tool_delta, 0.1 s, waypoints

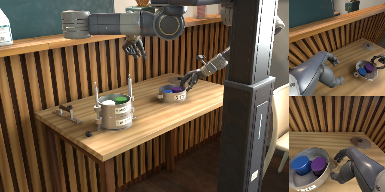R 214 538 1600, -53 82 -21, -41 -3 91, 41, tips 15 19 124, 24 76 126, 6 74 125, -10 41 58, -22 39 53. L -24 311 1409, 39 89 25, 54 -1 -84, 44, tips 15 -17 124, 24 -76 125, 6 -77 125, -10 -40 66, -22 -39 59. Base. Camera 579, -1 34 94, 100 2 0

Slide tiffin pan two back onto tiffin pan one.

R500499497500500500503t500499500i500501500m500502500r500500504l500500504 L498501499500500500499t500500500i500500500m500500500r500500500l500500500 B500500500
